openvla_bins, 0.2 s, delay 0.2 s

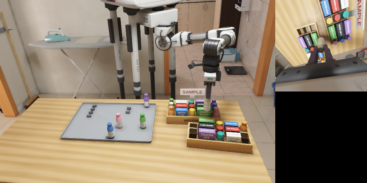R 324 13 1056, 8 87 49, 27 -49 83, 20. Base. Camera 759, -7 -87 -49

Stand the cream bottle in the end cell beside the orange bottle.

158 138 108 128 128 126 27 128 128 128
